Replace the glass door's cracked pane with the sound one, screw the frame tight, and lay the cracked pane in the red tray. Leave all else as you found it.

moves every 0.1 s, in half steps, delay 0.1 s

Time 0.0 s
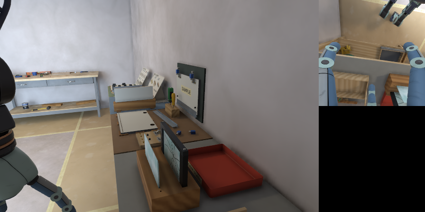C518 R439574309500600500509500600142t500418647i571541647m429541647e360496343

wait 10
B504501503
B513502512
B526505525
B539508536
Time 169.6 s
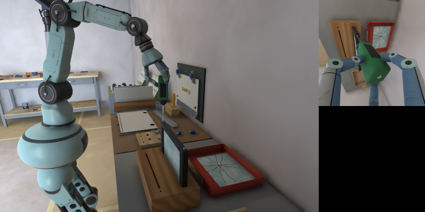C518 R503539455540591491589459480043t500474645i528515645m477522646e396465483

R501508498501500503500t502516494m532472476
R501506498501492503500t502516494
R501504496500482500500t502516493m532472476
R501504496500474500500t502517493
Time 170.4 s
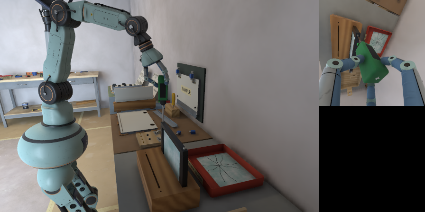C518 R503539454540592501592460505043t500473645i520520645m469514646e397466481

Rt501516493i463484475m540482477
Rt501516493i465485477m540483477
Rt501517493m541484477
R501506503504494501500
R501504503502488501500t501517493i466484477m541485477
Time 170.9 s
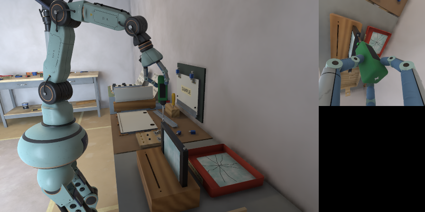C518 R503539454540591502591460506043t500472645i519519645m469514645e396466481

R502502501502490501500
R502500501t501517494i466484478m542486478
R502494501
R500488500
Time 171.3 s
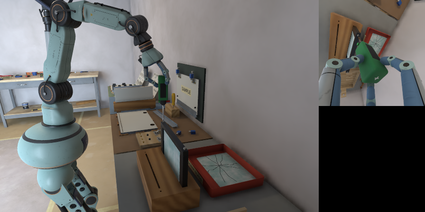C518 R503538454540592504591460512043t500472645i520518645m469514645e397466480

R500480500t501518493i464484476m543486476
R500474500
R502472490503504499500i465484477m542487477
R506472477502510501500i466484478m542488477
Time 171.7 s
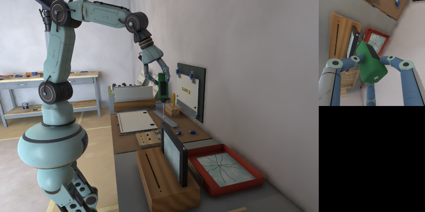C518 R503535454540592505591460512043t500472646i521517645m470514645e397466480

R516480446500520500500
R523492421498528499500
R526498405500534500500i466484478m543488476
R527500403500536500500
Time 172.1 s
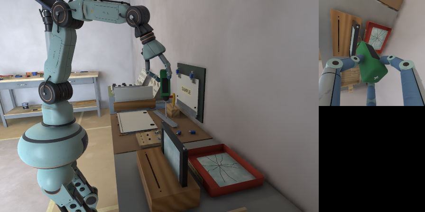C518 R506531443540592500592460499043t500472646i521517645m470515645e401468477

R526500405498536499500i467484479
R526500405498534499500
R526498407498534499500
R527498403498536499500
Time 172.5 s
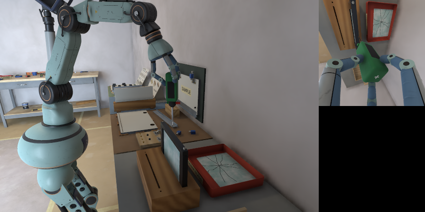C518 R512531422538592490588461475042t500472646i524515645m473516645e410474469

R528500406498534499500
R527500410498532499500t500517493i464487479
R521502425500524500500
R514504444500512500500
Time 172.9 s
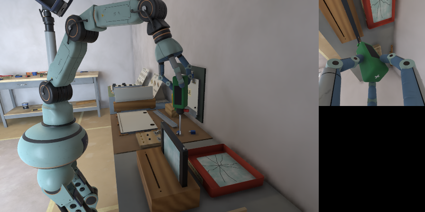C518 R517531401534592480579461453042t500472646i524515646m473517645e422485458

R509504463
R506502477
R504500489
hold
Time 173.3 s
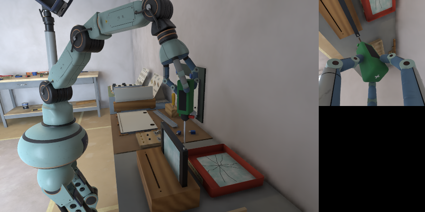C518 R520533392533592479577461449043t500472646i524515646m473517645e427494451

R499498502498500499500
hold
hold
R499504504
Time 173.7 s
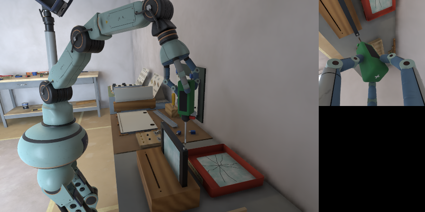C518 R520533392533592478577461449043t500472646i524515646m473517645e427494451

R498510506
R497512509i463488479
R495510509
R496504505
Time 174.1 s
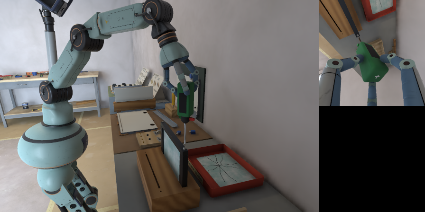C518 R520535393533592478577461449043t500472646i524515646m473517645e426492452

hold
hold
hold
R500502500
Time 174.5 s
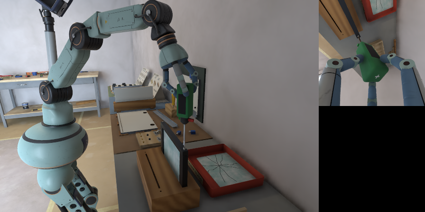C518 R519536393533592478577461449043t500472646i524515646m473517645e426491453

R500506500
R500508500
R498508499
R497506501
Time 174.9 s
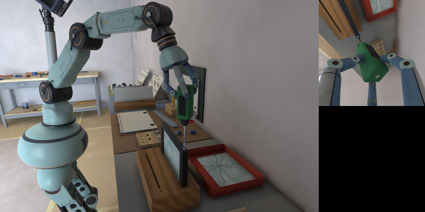C518 R520537393533592478577460449043t500472646i524515646m473517645e426491453

Ri463488479m539486478
hold
hold
Ri463488479
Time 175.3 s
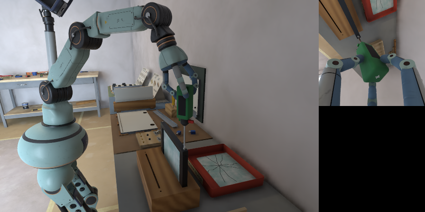C518 R519537393533592478577460450043t500472646i524516646m473517645e425490453

hold
hold
Rt501516493
hold
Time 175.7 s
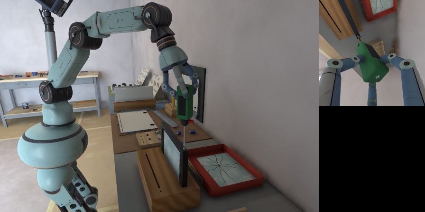C518 R519537393533592478577460450043t500472646i524516646m473517645e425490453

R500508500
R500512500
Ri463488479m539486478
R501512498
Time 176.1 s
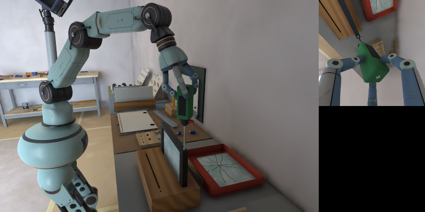C518 R519538393534591477576460450043t500473645i524516646m474518645e425490454

R501514498t501515494i462488479
hold
R500514500t501514494
hold
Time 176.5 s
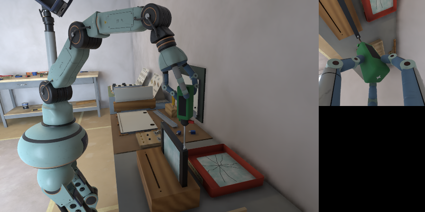C518 R519538393534591477576459450043t500473645i525517646m474519645e425490454

hold
hold
R501514498
hold
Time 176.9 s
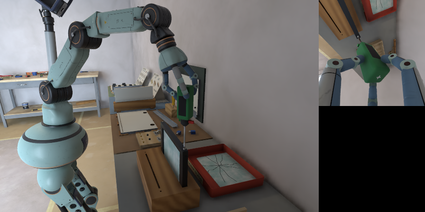C518 R519538393534591477576459450043t500473645i525517646m474519645e425490454

R500514500
hold
Rt501513495i462488478
R503514499t501513495
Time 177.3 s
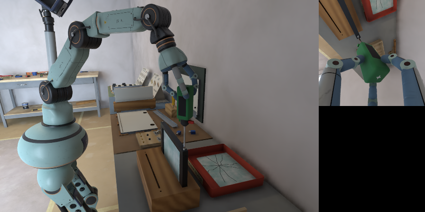C518 R519538393534591477576459450043t500474645i524517646m474519645e425490454

Rt501513495
R501514498t501513495
Rt501513495
Rt501513495
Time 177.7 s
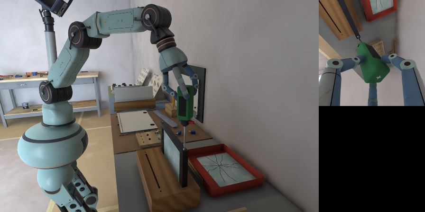C518 R519538393534591477576459450043t500474645i525517646m474519645e425490454

Rt501513495
R500516500t501513495
Rt501513495
R503514499t501513495
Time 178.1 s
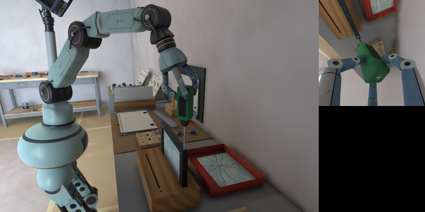C518 R519538393534591477576459450043t500474645i525517646m474519645e425490454

Ri461488478
R501514498t501512495
Rt501512495
R500514500t501512495
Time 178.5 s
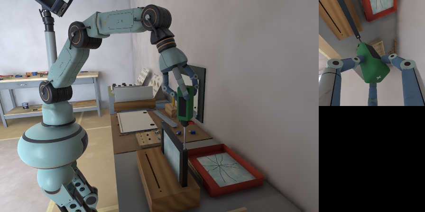C518 R519538393534591477576459450043t500474645i524518646m474519645e425490454

Rt501512495
Rt501512495
R501514498t501512495
R501516498t501512495
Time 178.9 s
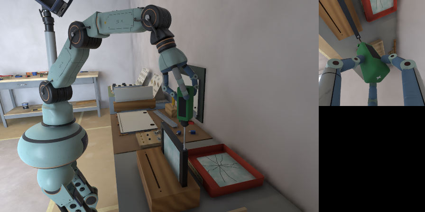C518 R519539393534591477576459450043t500474645i524518646m474519645e425490454

Rt501512495
Rt501512495i461489478
Rt501512495
Rt501512496
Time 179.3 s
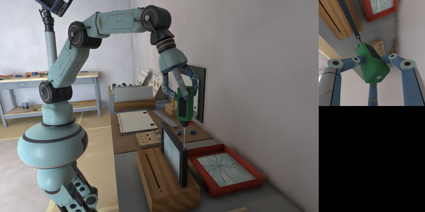C518 R519539393534591477576459450043t500474645i525518646m474520645e425490454

Rt501512496m538483478
R500514500t501511496
Rt501511496m537480477
R500514500t501511495i458491478m537477475
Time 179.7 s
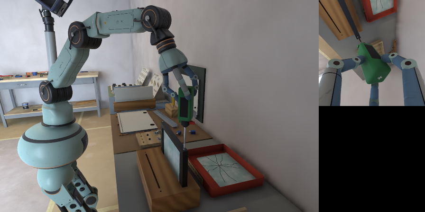C518 R519539393534591478577459451043t500475645i527516645m477524645e425490454

Rt501511496m537474474
R499514497t501511496i458493479m536472474
Rt501511496m535473475
R501516498t501511496
Rt501511495i457494479m535472475
Rt501512495
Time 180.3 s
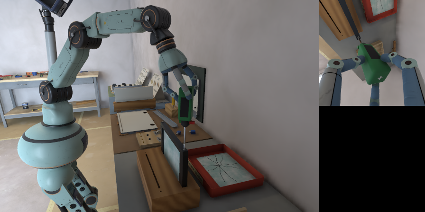C518 R519539394534592479577460451043t500476644i527515645m477525645e425490453

Rt501512495m535471475
Rt501512495
R501514496501502503500t501512495m535471475
R501510496501496503500t501512495
R500506496499490502500t502513495m534471475
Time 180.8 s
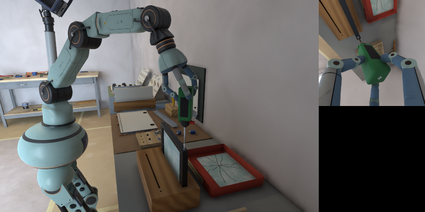C518 R519539394534592479578460452043t500475644i527515645m477524646e425490453

R498506495499482502500t502513495
R498506495502474501500t502514495
R498508495502472501500t502514494m534475477
R498508495500478500500t502515493i460492478m536477477
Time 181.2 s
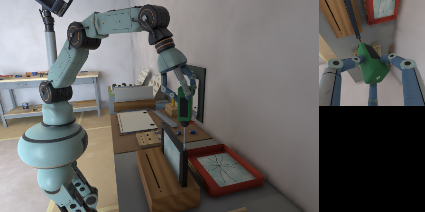C518 R519539393537592484585460464042t500474645i524516645m473519646e424491451

R500508500500488500500t501515494i461489477m538479477
Rt501515494i463487477m540481477
Rt501514494
R502508501
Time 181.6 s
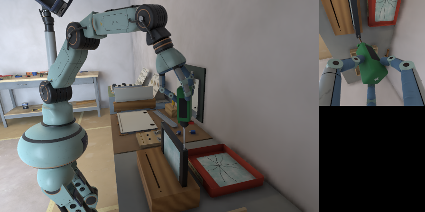C518 R518539393538592487588460474042t500474645i519518645m468516646e424491450

Rt501515494i465488478m541482477
R502504501
R502500501504500501500t501515494i465487478m542483476
R502496501
R502490501
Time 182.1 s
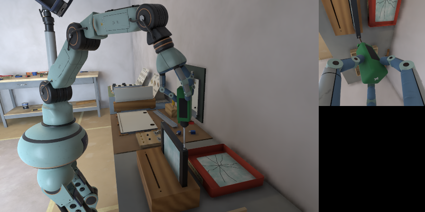C518 R519539393537592488588461474042t500473645i520517645m469516646e424491450

R499482502
R499472502t501515494i464487477m542484477
R500468500
R500466500
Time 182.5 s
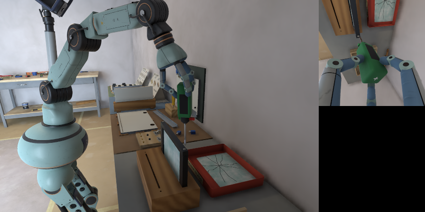C518 R519534393538592489588461473042t500473645i520517645m469516646e425492449

R498472499t501515494i465487478m543485476
R498480499
hold
R500496500
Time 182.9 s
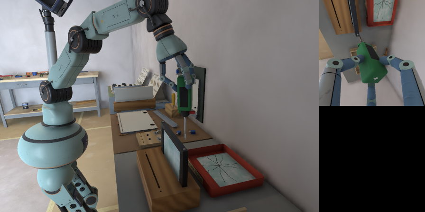C518 R519530393538592489588461473042t500473646i520516645m469516646e426494448

Ri466487479m543486476
hold
B500501500
B500503500
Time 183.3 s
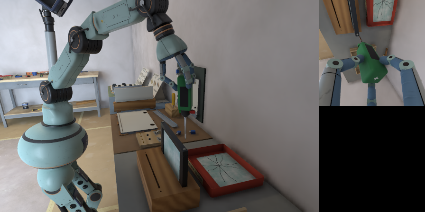C518 R519530393538592489588461473042t500473646i521516645m470517646e426495448

B500507500
Ri466487480m543486476 B500512500
B500516500
B500520500
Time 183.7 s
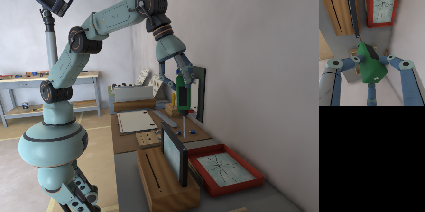C518 R518530396538592489588461473042t500473645i521516645m470517646e426495451

Ri465487479m543486475 B500523500
B500526500
Rt500514494i465488479 B500529500
Ri465489480 B501531500
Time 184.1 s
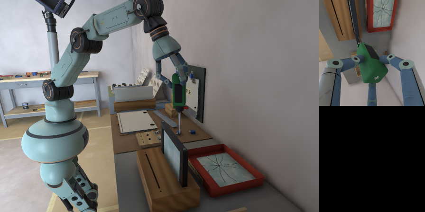C518 R515530406538592489588461473042t500473645i522515645m471518646e423495460

B501534499
B500536499
B500537500
B500538500
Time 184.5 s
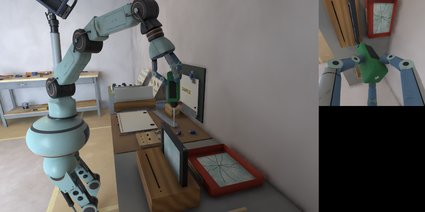C518 R511530421538592489588461473042t500473645i522515645m471518646e419495474

B500539500
B500538500
B501537500
B501536500
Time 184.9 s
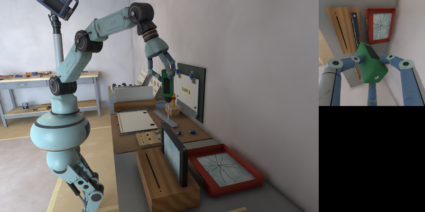C518 R507529437538592489588461473042t500473645i522515645m471518646e415495490

B500534500
B500532500
B500531499
B500529499
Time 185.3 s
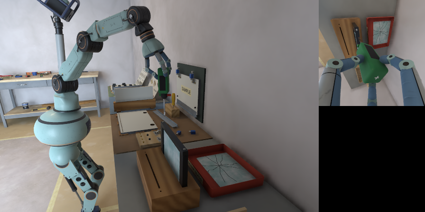C518 R503530451538592489588461473042t500473645i522515645m471518646e411495504

B500525500
B500521500
B500517500
B500513500
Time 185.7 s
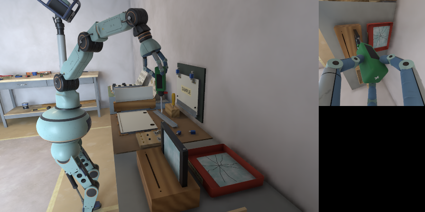C518 R500529461538592489588461473042t500473645i522515645m471518646e408495515

Ri464490480 B500510500
B500506500
Rt500513495
Ri464489479
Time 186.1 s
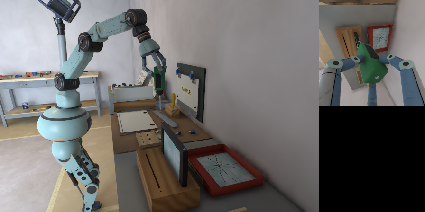C518 R499529465538592489588461473043t500473645i522516646m471518646e406495520

hold
hold
hold
R498498510500512500500
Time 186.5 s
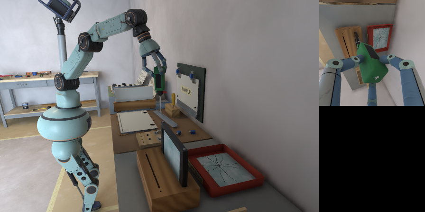C518 R499530464538592489588461473043t500473645i522515646m471518646e406495520

R498498518501524503500
R497498531501528503500
R497502544502524501500
R497504565
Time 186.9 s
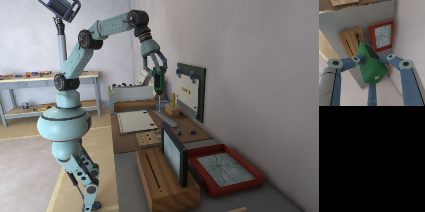C518 R499530469534593484583462459043t500473645i522515646m471518646e406491524

R499506585
R502510599500492500500
R502512605500486500500t499513495m542486476
R502514610500484500500t499513495
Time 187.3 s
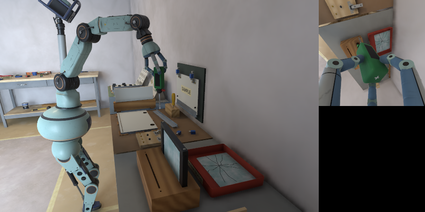C518 R499532487535592484583462459043t500473646i522515646m471518646e400482535

R502512610500484500500t499513495
R501512607502486501500t499513495
R501512607502486501500t499513495
R502514605500484500500t499513495
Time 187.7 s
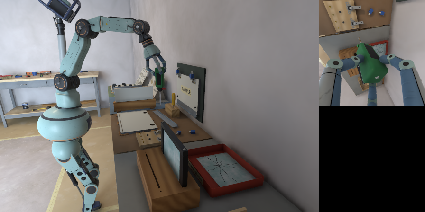C518 R500536511536592488587462468043t500473645i522515646m471518646e395475546

R503514608500484500500t499513495i465489480
R503512608500484500500t499513495
R502514610502484501500t499513495
R502512605503486499500i464489479
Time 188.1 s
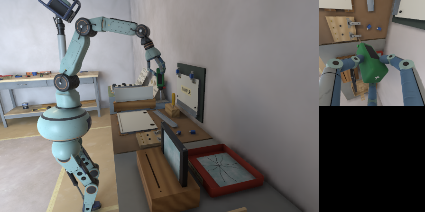C518 R501539535537592492590462479043t500473646i523515646m472519646e392473554

R502512605501486498500t499513495
R503514608500484500500t499513495
R504514606500484500500t499513495i464490480
R504514606500484500500t499513495
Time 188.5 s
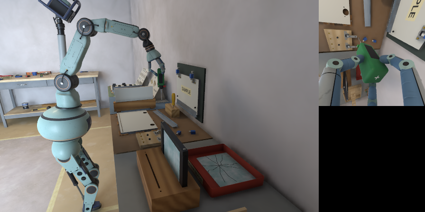C518 R501542558538592496592461489043t500473646i523515646m472519646e391472560

R503514608503486499500t499513495
R503512608503486499500t499513495i464489479
R502512605500484500500t499513495
R503514608500484500500t499513495
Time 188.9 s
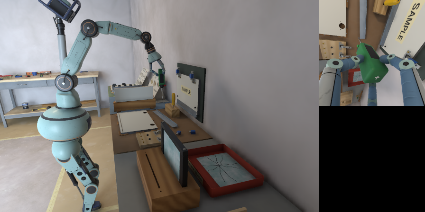C518 R502545582539592501592461499043t500473646i523515646m472519646e393473567

R503514608500484500500t499513495
R502512605501484498500t499513495
R503512608503484499500t499513495
R504514606503486499500t499513495
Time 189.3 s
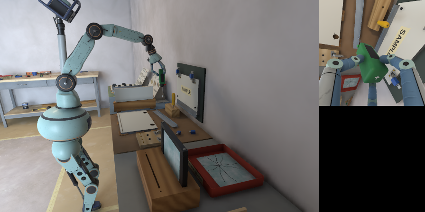C518 R503549606539592505591461510043t500473646i523515646m472519646e396477575

R506516605500486500500t499513495
R509520602500486500500t499513495
R516526595501488498500t499513495
R527536589501490498500t499513495
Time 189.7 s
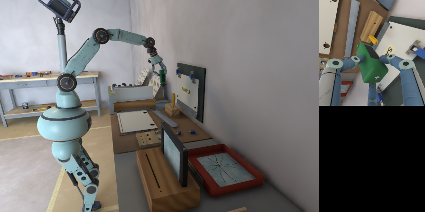C518 R505553628538592509590461519043t500473646i523515646m472519646e402484584

R537544580t499513495
R548554573t499513495
R554558567503498499500t499513495
R553560558t499513495
